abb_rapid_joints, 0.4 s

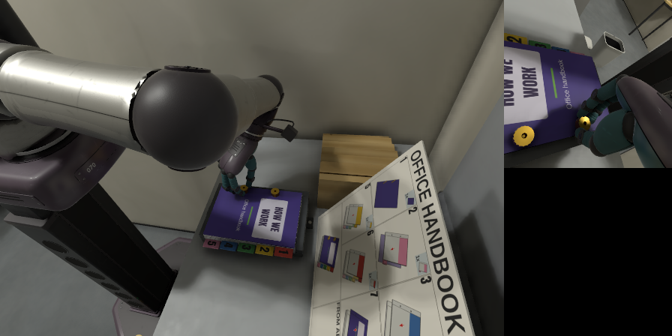R joints 12 90 61 101 105 -93 33, 348 134 62, 0 -1 -100, -61 -79 0, 12, tips 15 32 124, 24 59 126, 6 59 125, -10 43 56, -22 42 51. Torso joints 800. Base. Camera 535 -267 586, -25 64 -72, 97 22 -13
MoveAbsJ [12.5,90.0,61.2,100.7,105.4,-92.7,32.7], vmax, fine, tool0;
g_MoveTo 11.8;
Set_thumb [15.3,32.3,124.1];
Set_index [23.6,59.0,125.9];
Set_middle [6.1,59.2,124.9];
Set_ring [-10.5,42.8,55.9];
Set_little [-21.8,41.7,51.1];
Set_torso [799.6];
Set_base [0.0,0.0,0.0];

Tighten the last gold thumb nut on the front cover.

MoveAbsJ [28.6,94.3,64.6,98.5,118.3,-77.5,66.2], vmax, fine, tool0;
g_MoveTo 0.0;
Set_thumb [17.4,47.4,119.4];
Set_index [22.1,51.8,123.6];
Set_middle [5.9,54.7,122.6];
Set_ring [-10.7,43.2,55.7];
Set_little [-21.2,41.3,51.4];
Set_torso [804.6];
Set_base [-0.1,0.0,0.0];
